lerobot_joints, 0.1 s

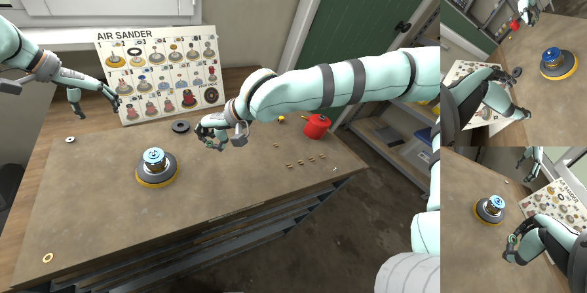R joints 114 80 -100 126 90 -47 58, 488 -145 130, -4 4 -100, 82 58 -1, 9, tips 15 25 90, 15 54 91, 5 38 54. L joints 96 44 -61 57 138 -89 -22, 649 100 166, 0 0 -100, -17 99 0, 62, tips 12 -2 105, 20 -76 105, 5 -77 106. Torso joints 165. Base. Head -21 36. Camera 195 -33 477, 60 -29 -74, -35 -93 8
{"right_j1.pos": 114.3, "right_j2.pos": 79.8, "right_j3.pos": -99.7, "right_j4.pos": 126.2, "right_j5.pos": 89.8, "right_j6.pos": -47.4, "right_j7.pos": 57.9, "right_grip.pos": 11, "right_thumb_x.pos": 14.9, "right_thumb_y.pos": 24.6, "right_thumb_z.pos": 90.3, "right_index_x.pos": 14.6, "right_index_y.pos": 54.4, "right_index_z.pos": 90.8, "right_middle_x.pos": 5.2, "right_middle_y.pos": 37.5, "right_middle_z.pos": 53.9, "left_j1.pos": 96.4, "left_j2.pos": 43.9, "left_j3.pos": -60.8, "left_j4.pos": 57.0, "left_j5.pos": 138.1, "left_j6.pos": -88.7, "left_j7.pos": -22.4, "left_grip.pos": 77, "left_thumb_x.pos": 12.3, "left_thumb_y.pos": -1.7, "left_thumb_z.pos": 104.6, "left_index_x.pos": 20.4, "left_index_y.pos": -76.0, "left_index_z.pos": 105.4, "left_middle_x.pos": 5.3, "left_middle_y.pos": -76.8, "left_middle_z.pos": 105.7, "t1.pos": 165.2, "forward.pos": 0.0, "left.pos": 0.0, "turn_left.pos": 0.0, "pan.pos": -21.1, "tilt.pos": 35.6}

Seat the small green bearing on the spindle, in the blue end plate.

{"right_j1.pos": 116.9, "right_j2.pos": 69.3, "right_j3.pos": -99.4, "right_j4.pos": 120.9, "right_j5.pos": 88.5, "right_j6.pos": -48.8, "right_j7.pos": 65.8, "right_grip.pos": 0, "right_thumb_x.pos": 15.2, "right_thumb_y.pos": 27.4, "right_thumb_z.pos": 89.4, "right_index_x.pos": 14.6, "right_index_y.pos": 51.9, "right_index_z.pos": 90.1, "right_middle_x.pos": 5.2, "right_middle_y.pos": 37.5, "right_middle_z.pos": 53.8, "left_j1.pos": 96.7, "left_j2.pos": 44.2, "left_j3.pos": -60.8, "left_j4.pos": 57.4, "left_j5.pos": 138.3, "left_j6.pos": -88.8, "left_j7.pos": -22.0, "left_grip.pos": 77, "left_thumb_x.pos": 12.3, "left_thumb_y.pos": -1.7, "left_thumb_z.pos": 104.6, "left_index_x.pos": 20.4, "left_index_y.pos": -76.2, "left_index_z.pos": 105.3, "left_middle_x.pos": 5.3, "left_middle_y.pos": -77.0, "left_middle_z.pos": 105.7, "t1.pos": 163.3, "forward.pos": 0.0, "left.pos": 0.1, "turn_left.pos": 0.0, "pan.pos": -21.1, "tilt.pos": 35.6}
